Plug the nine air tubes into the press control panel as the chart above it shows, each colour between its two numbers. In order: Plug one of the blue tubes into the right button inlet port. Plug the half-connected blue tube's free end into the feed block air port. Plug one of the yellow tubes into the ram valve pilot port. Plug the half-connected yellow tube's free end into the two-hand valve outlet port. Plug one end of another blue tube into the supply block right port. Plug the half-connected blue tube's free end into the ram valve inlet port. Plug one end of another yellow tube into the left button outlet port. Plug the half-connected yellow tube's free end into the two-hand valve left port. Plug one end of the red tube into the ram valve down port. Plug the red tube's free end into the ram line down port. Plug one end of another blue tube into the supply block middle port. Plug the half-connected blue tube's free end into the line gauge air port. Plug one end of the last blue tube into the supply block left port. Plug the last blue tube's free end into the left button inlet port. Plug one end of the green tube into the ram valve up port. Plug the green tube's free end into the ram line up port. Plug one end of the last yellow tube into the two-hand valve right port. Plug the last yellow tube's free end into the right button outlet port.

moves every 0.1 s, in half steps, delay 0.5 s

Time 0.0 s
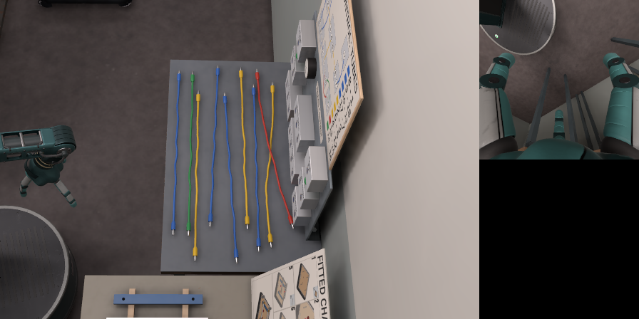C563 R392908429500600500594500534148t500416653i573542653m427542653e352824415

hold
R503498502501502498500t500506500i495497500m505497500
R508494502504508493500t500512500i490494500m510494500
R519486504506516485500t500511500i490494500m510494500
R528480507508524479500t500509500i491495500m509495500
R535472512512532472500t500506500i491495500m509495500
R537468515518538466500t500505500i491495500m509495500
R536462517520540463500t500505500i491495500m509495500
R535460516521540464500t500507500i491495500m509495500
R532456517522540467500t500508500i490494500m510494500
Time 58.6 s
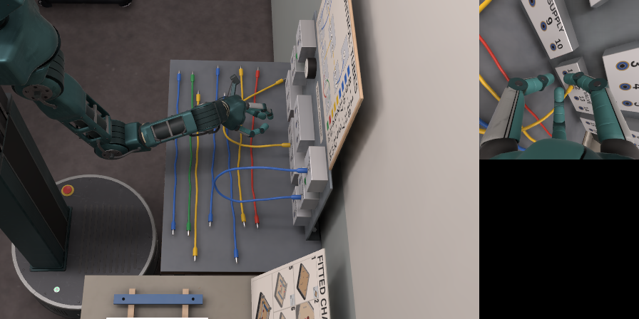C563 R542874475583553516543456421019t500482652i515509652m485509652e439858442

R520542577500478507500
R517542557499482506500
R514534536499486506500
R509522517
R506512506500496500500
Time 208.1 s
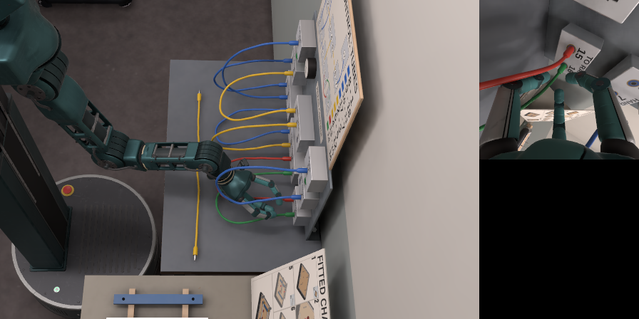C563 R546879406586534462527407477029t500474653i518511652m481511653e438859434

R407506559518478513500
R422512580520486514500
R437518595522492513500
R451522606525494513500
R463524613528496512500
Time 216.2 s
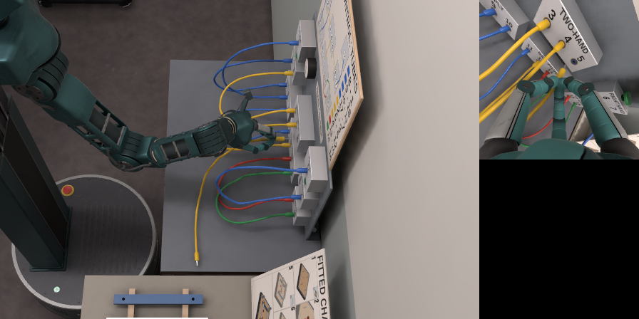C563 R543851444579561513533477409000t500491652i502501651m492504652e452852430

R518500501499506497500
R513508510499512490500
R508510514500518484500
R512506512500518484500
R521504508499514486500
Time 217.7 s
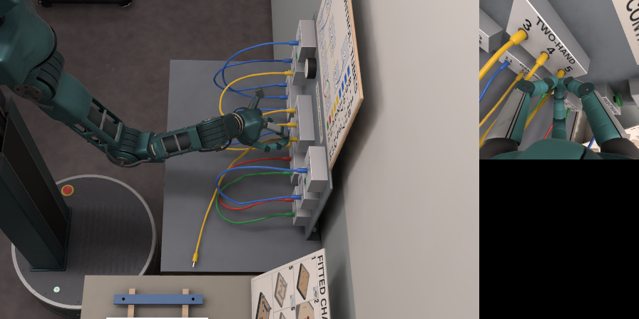C563 R553851444587549501516473405000t500491652i501500650m492504652e451853434

R490502501t500528480i469482470m535480468
R493502500t500529480i469482469m535480467
Rt500530478i468481467m536479465
Ri467481466m537479464
R495500501502500501500
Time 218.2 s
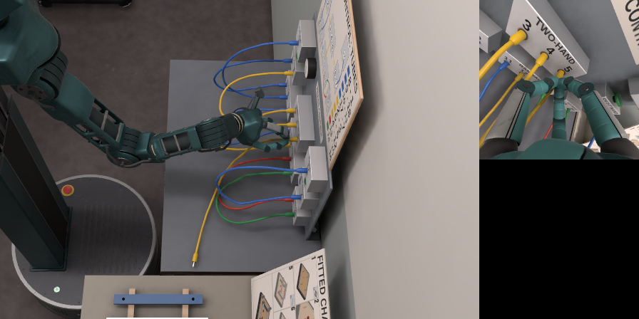C563 R552851444588548501516472405000t500491652i501501650m493504652e450854434

R496502500t500521485i477487478m528484476
R497502501t500503495i498499494m508495492
R497500501t500490500i514508501m492505499
R497500501t500488501i515509503m489506500
R496496500t500489502m489507502
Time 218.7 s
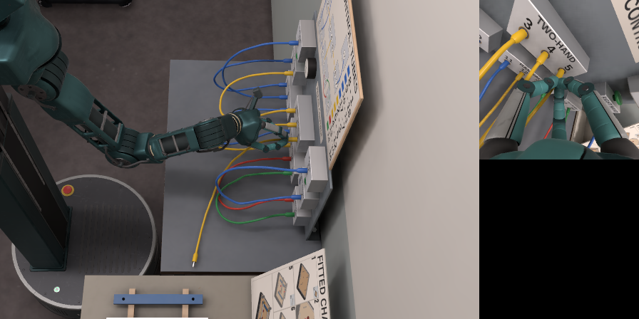C563 R552851444588548501516473405000t500491652i501501650m492504652e449854434

R494492499t500496501m494504502
R486484496499502502500m499501501
R474476494501506503500t500501500
R453474489500512507500
R432476481500518512500
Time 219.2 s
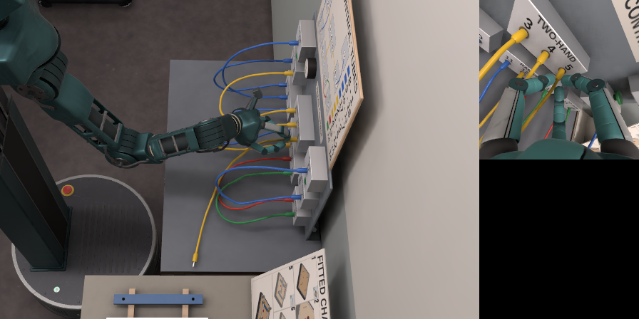C563 R551851444588548501516473405021t500480652i515509652m483510652e449854434

R416490473500524516500
R405508464498528520500
R403530456493530519500
R409548450490528520500
R415560447490528517500
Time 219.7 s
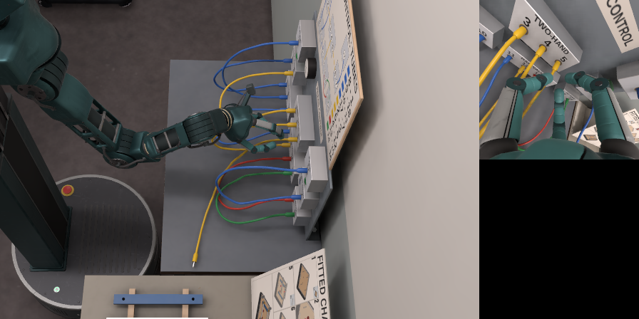C563 R541845441585552494509474404024t500479652i517510652m482510653e446855434

R421566441489528514500
R428570437488528512500
R438572433488530509500
R448574427490534506500
R456574421493536503500
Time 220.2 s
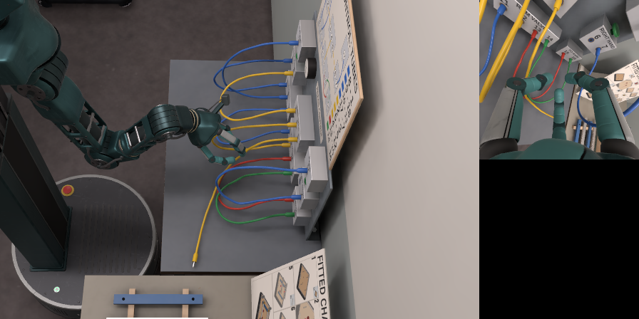C563 R518852430572564473491469405024t500479652i517510652m482510653e435860435

R467574415496538500500
R478570412496540495500
R489562417499540495500
R496552428500536493500
R503536448500526496500
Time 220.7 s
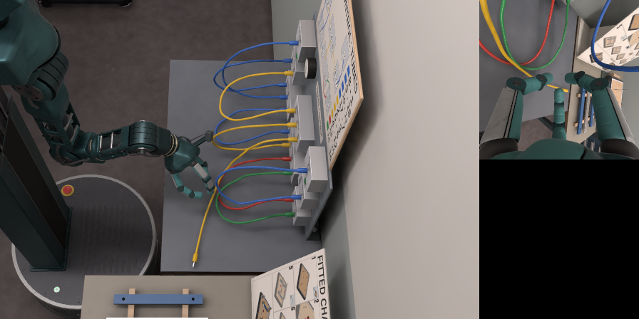C563 R501872411555565448468459414024t500479652i517510652m482510653e411863438

R505522468500516496500
R505510484
hold
R502500501500500500500
hold
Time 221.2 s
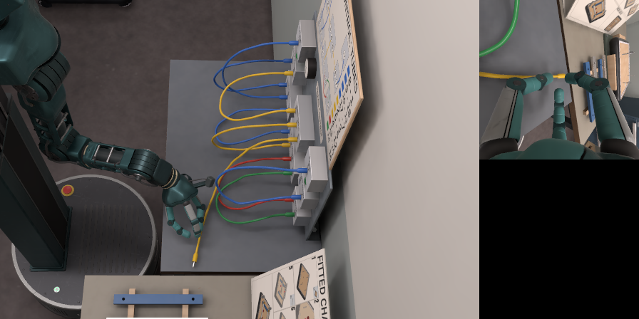C563 R495889388535563431438460432024t500479652i517510652m482510653e405863440

hold
R504508493498504499500
R506516485497510498500
R508524482494510499500
R509528485494508499500
R506524490497506498500
